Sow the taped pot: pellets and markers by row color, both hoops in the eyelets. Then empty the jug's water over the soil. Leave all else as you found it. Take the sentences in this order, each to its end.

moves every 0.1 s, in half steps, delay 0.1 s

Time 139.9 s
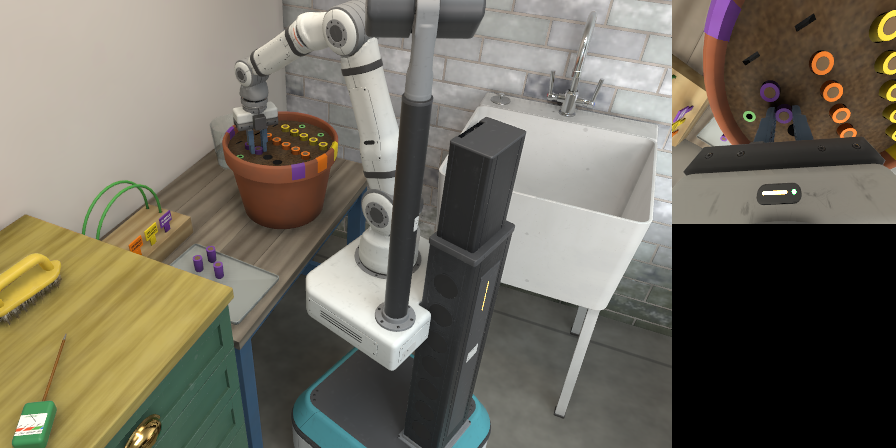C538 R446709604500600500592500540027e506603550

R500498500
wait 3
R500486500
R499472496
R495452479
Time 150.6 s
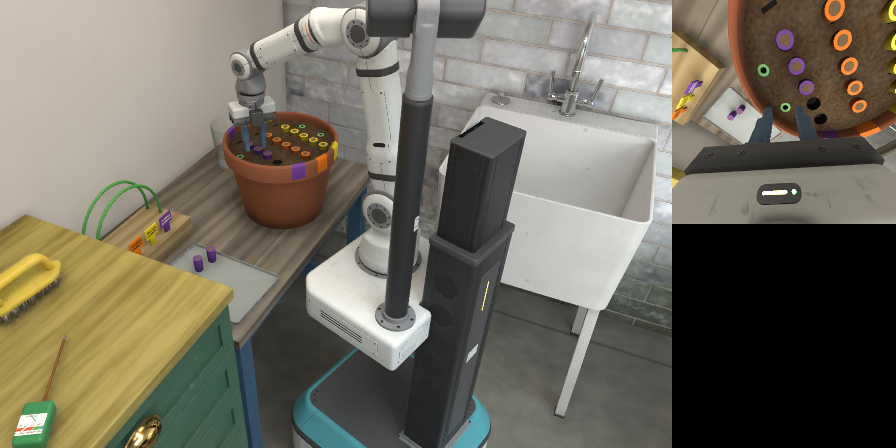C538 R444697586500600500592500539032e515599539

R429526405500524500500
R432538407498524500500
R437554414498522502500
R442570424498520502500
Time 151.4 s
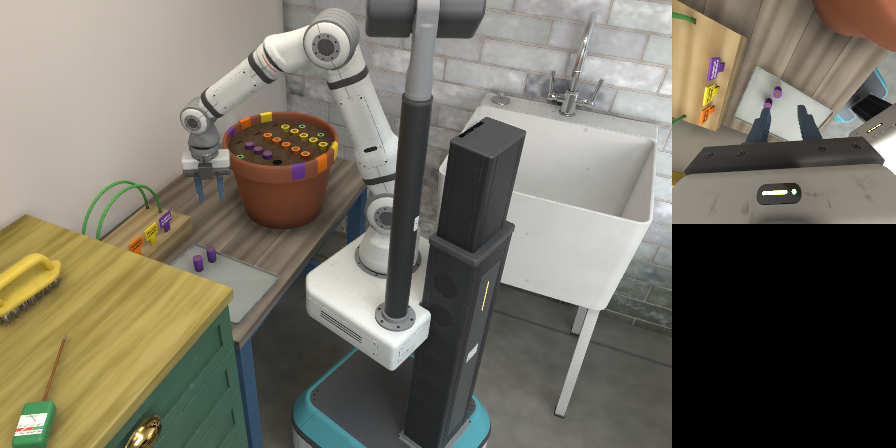C538 R420718553501600500599499511038e494605537

R488610486500504502500
R493598493
R499570496
R500542500
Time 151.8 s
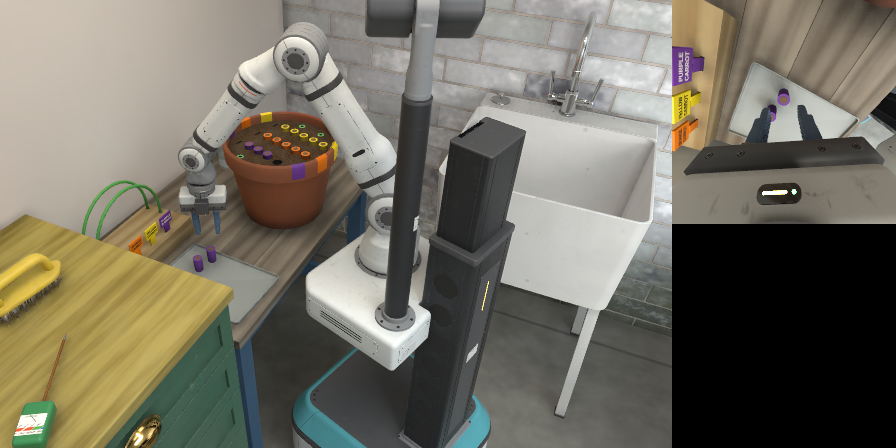C538 R418740550500600500600500508038e480612538

R500520500
hold
hold
hold
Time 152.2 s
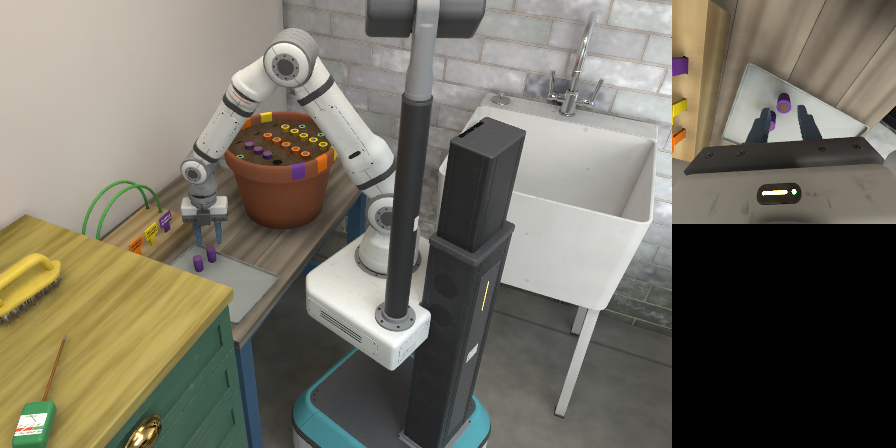C538 R418746549500600500600500508038e476615539

R500500500
R500502500
R500506500
R500514500
R500524500
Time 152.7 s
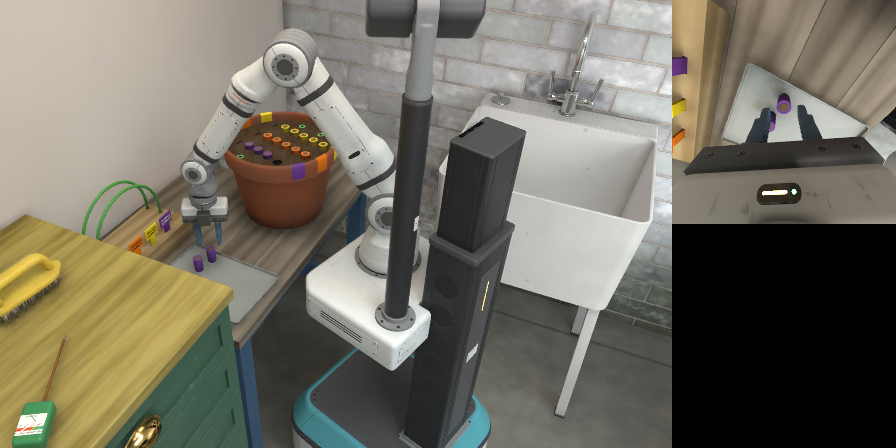C538 R418747549500600500600500508038e476615539

R500530500
R500528500
R500520500
hold
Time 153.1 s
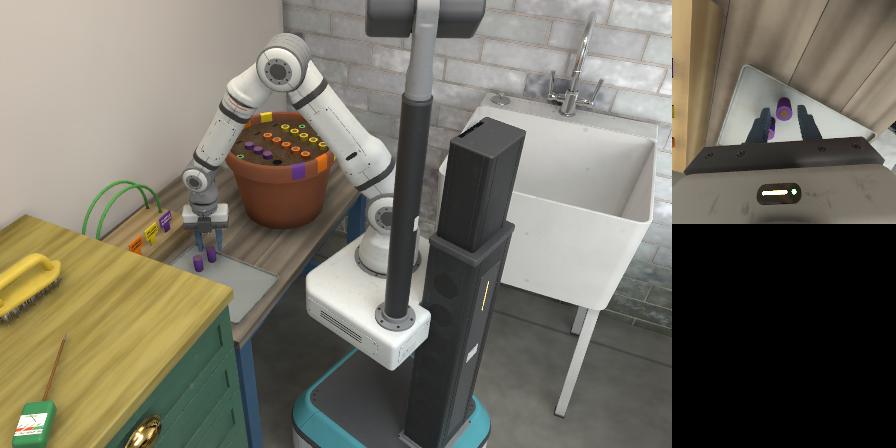C538 R418752549500600500600500508038e472617539

R500502500
hold
R500500500500500500475
hold
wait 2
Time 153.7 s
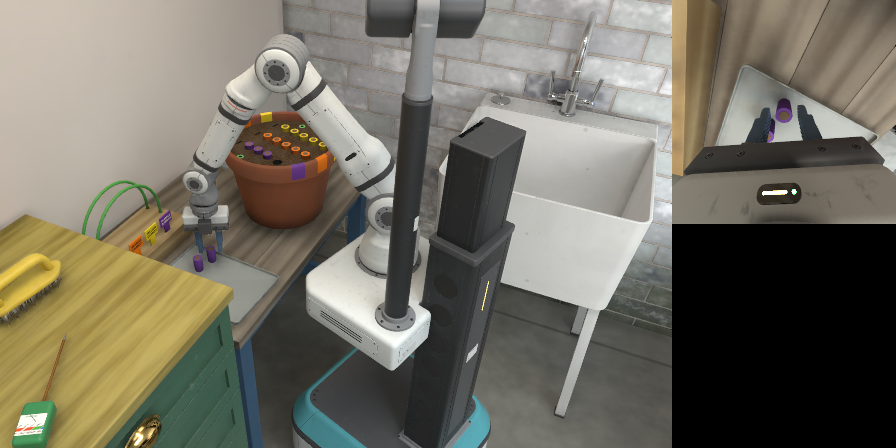C538 R418753549500600500600500508038e471618539

hold
hold
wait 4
R500486500
R502470500
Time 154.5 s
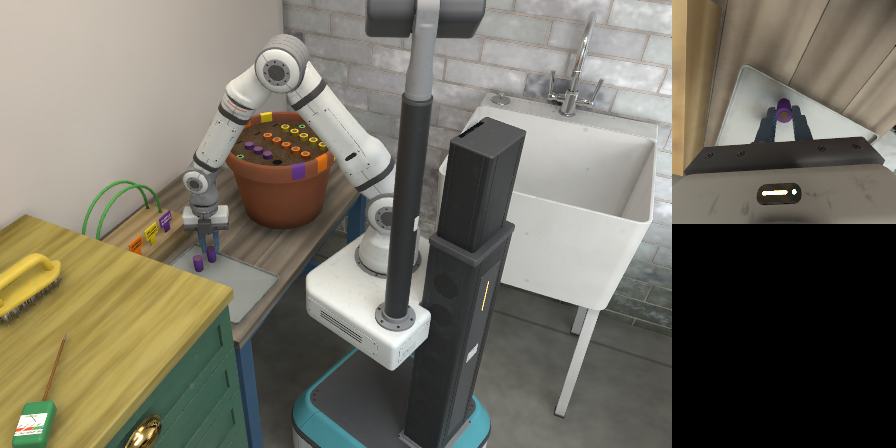C538 R418753549500600500600500508022e471618539

R502442500
R504418501
R507396505
R514386512
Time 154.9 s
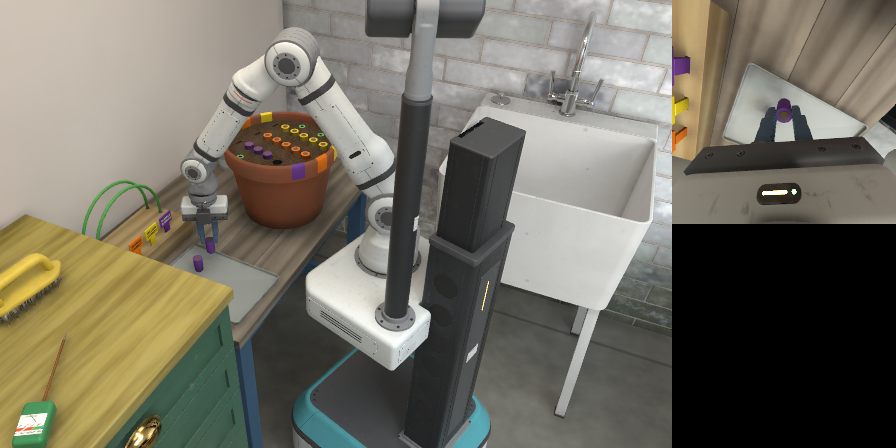C538 R418743550500600500600500508022e478613538

R521384519
R526386526
R535394533
R545400542
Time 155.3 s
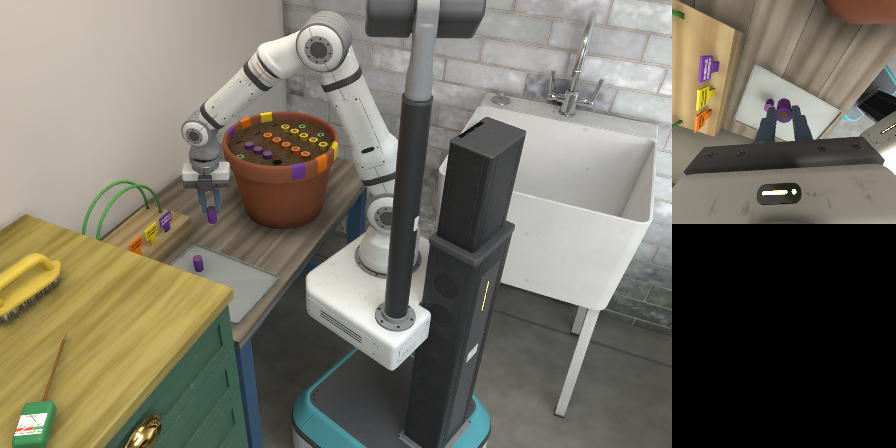C538 R421720553499600500600501508022e495604536

R554408551
R559416558
R564426565
R569436571500502498500
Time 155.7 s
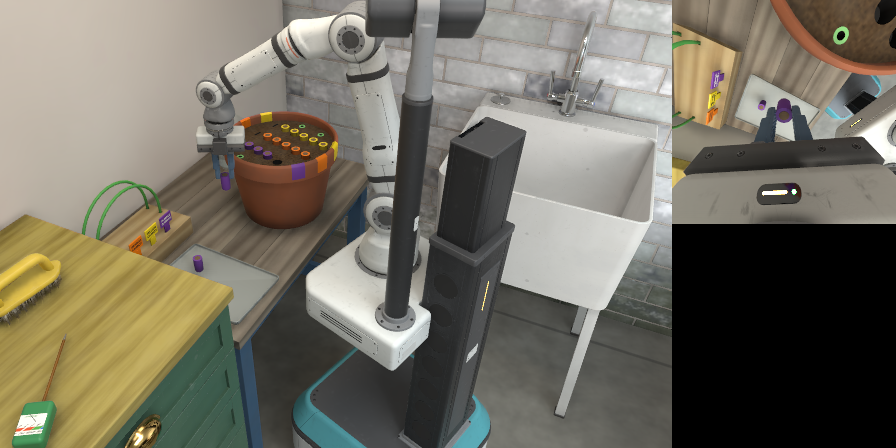C538 R431701563499600500600501508022e511599535

R576444574
R578454577
R580470579
R579490579
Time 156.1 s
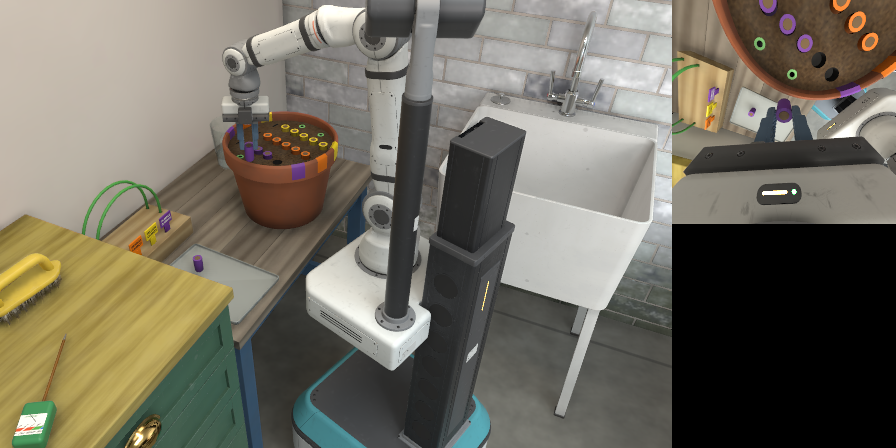C538 R446689577500600499600501507022e522598534

R562528564
R541558542
R519562521
R507542509502500500500
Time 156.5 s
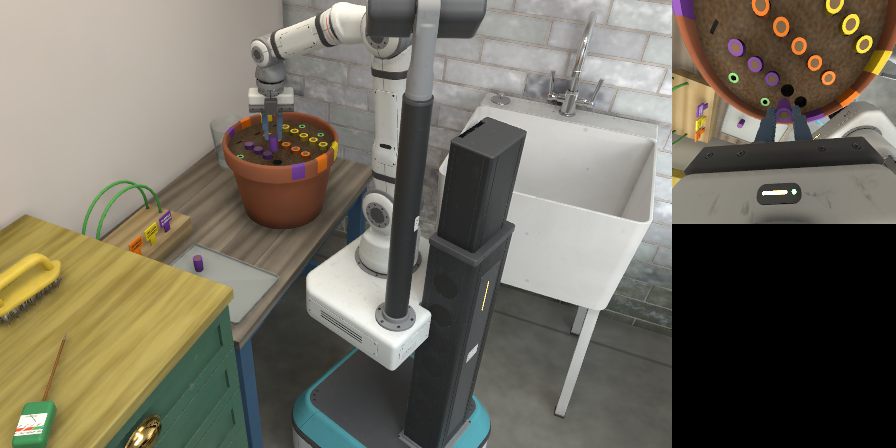C538 R459692590500600499600500507022e524597534

R502520502
R500510500
hold
hold
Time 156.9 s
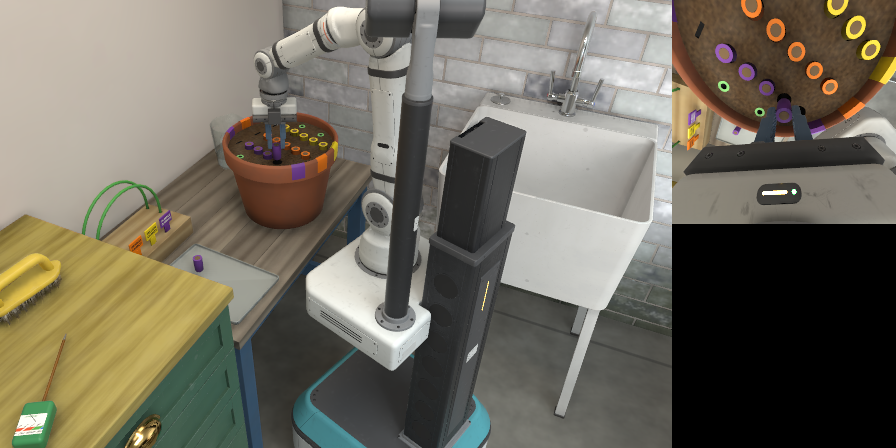C538 R460698591500600500600500507022e523598536

hold
R500506500
R500514500
R500524500
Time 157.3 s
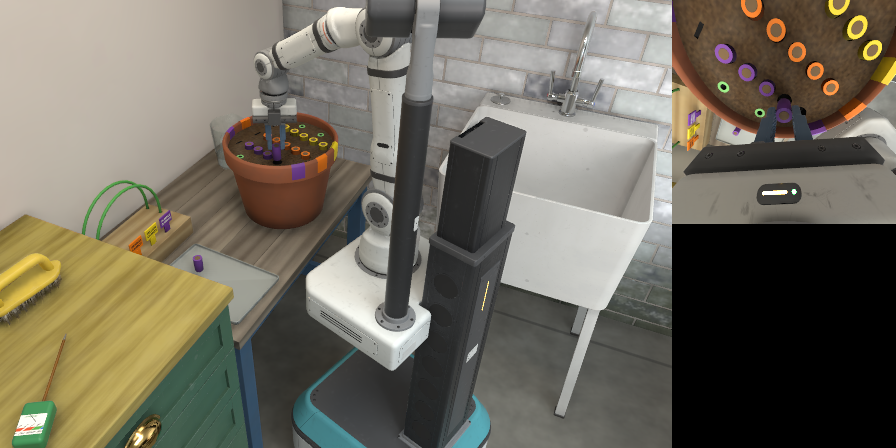C538 R460699591500600500600500507022e523598536

R500532500
R500536500
R500536500
R500536498
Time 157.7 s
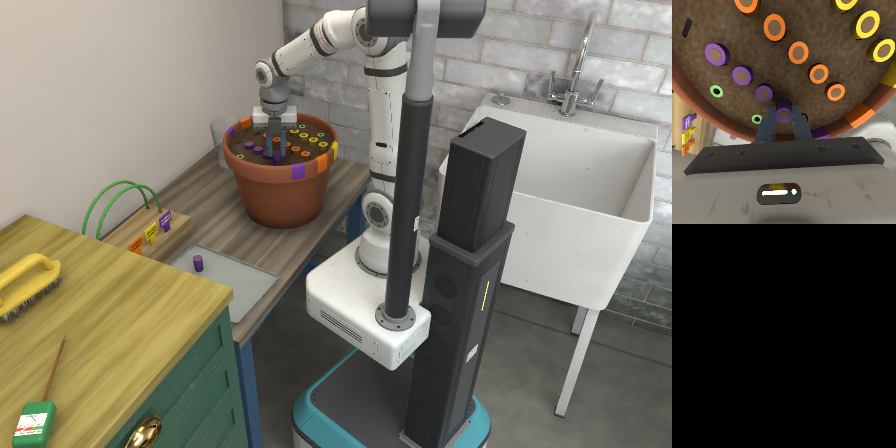C538 R460705591500600500600500507022e521598538

R498532498
R500526498
R500520500
R500518500
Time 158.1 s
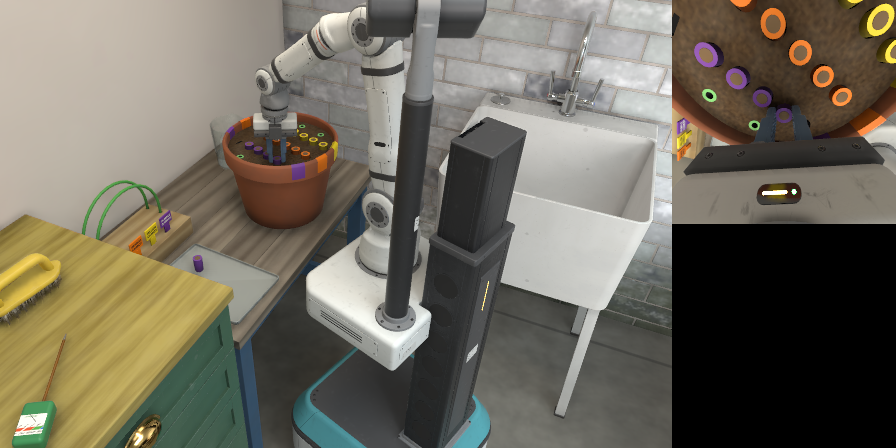C538 R460709591500600500600500507022e519598540

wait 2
R500508498
R500502498500502500510
R500500498
hold
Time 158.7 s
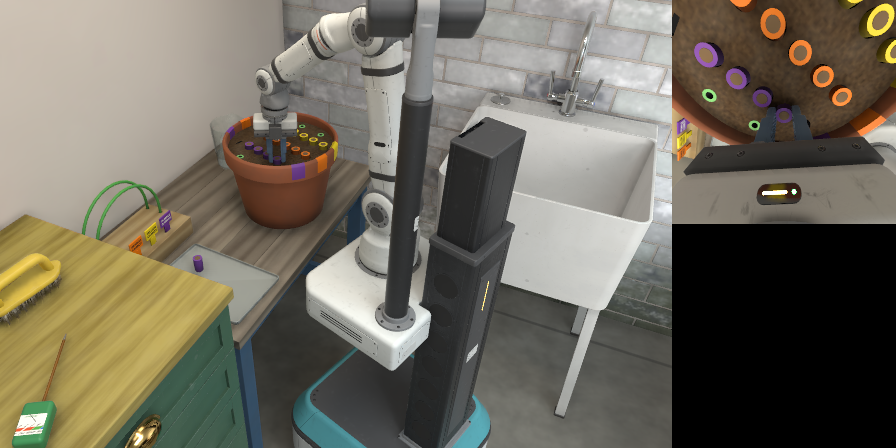C538 R460709591500600500600500506022e519599539

hold
hold
hold
R500486500
R498472498
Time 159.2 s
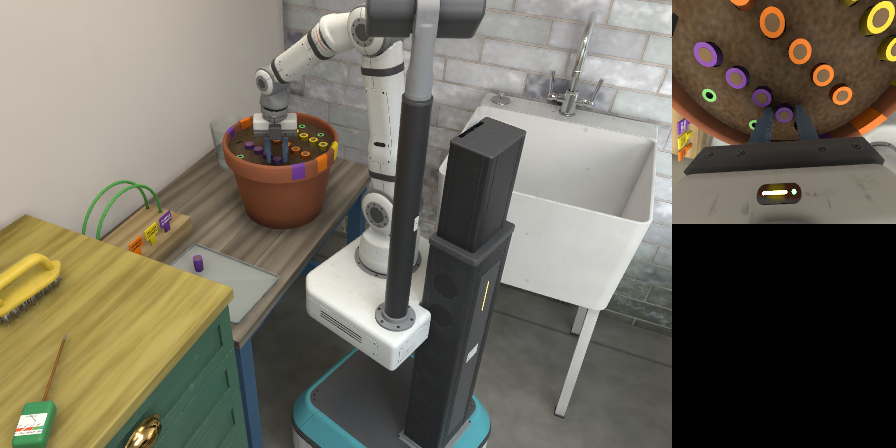C538 R460709591500600500600500506032e519598539

R486454486500498500500
R471448470
R450460447500496500500
R433482429500496500500
